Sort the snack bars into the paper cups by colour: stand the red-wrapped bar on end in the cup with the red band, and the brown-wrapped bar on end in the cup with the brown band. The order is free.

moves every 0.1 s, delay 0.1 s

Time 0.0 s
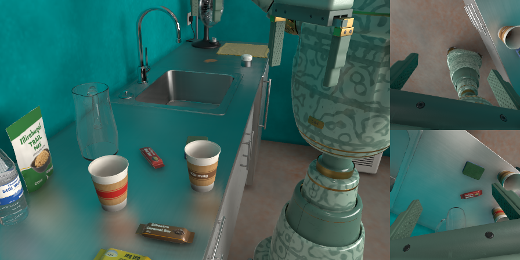C527 R507534488500600499549499413110e520500556 L541539376499600500451499587110e611506369

hold
R500502500 L500502500
R500509500e499507500 L500509500e501503501
R500517500e498516500 L500518500e501509500
R499524500e497522500 L499525500e501516498
R499528499e495524501 L499528499e501519496
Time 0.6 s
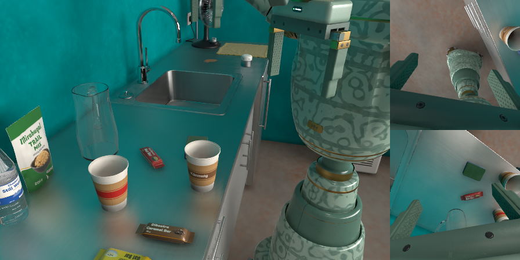C527 R506540488500600499549500413110e519504556 L541545376499600500451499587110e611508369

R500525500e495523501 L500524500e500518496
R501519501e496520500 L501519500e500516497
R501517501e497519500 L501517501e500516498
R501520500e496521500 L501519501e500517497
R501520500e496522500 L501519501e500517497
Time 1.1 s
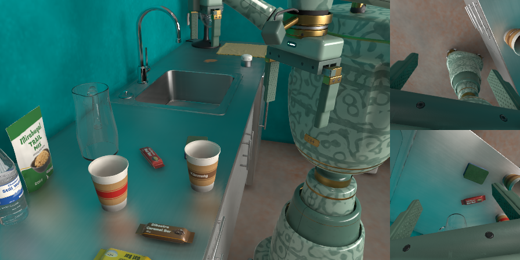C527 R506554488500600499549500413110e517518557 L541558376499600500451499587110e611520367

R502513501e497519500 L502513501e501514499
Le501507500
hold
hold
hold
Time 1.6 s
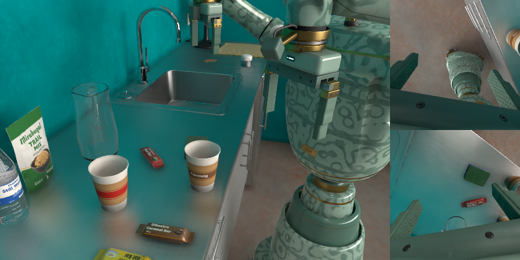C527 R507557488500600499549499413110e516523557 L541561376499600500451499587110e612523366

hold
R497506496501504501460
R493511491502509501460
R489517485503514502467
R486521481504517503500
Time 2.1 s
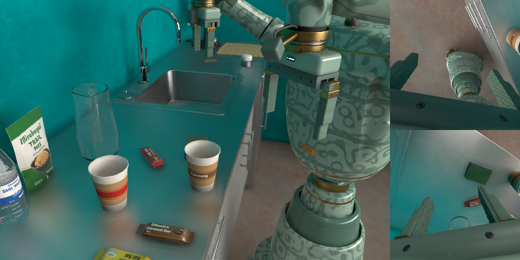C527 R505560486499600501541502409060e515523555 L541561376499600500451499587110e612523366

R485524480504519504500
R485524480504519505500
R485524480504519505500
R485523480503519505500
R485523480503518505500
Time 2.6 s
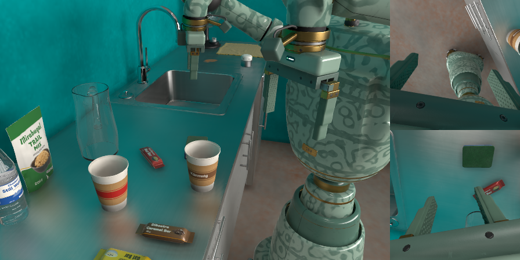C527 R496574473494599511503512401060e510527538 L541562376499600500451499587110e612523366

R485523481503518506500
R485523481502518506500
R485523480502518507500
R486524481502518507500
R486524481502518507500
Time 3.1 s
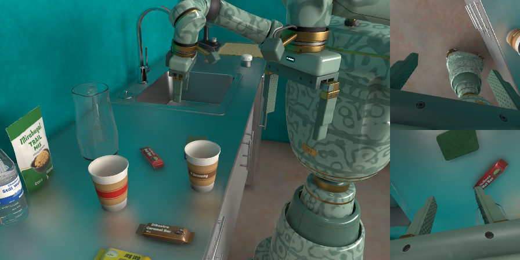C527 R488585464489598519472515405060e508532526 L541562376499600500451499587110e612523366

R485524481502518507500
R485523480502518508500
R486524481501518508500
R486524481501518508500
R486524482501517509500
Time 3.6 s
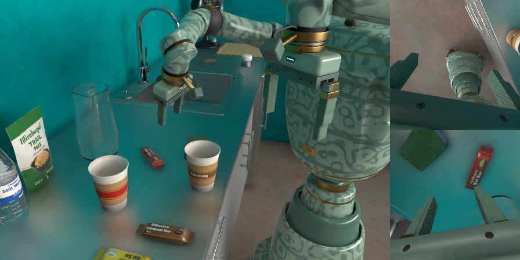C527 R480598454485595527440513421060e508540510 L541562376499600500451499587110e612523366

R486524482501517509500
R487525482501517509500
R487525483501517510500
R491521488500513509500
R494516492500509506500
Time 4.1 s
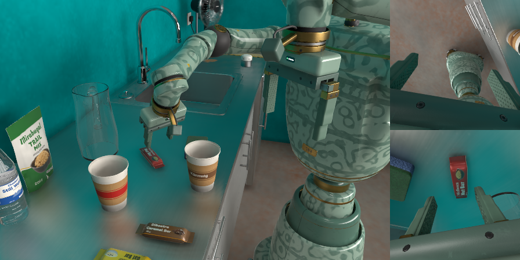C527 R473612444480591536416503446060e515554489 L541562376499600500451499587110e612523366

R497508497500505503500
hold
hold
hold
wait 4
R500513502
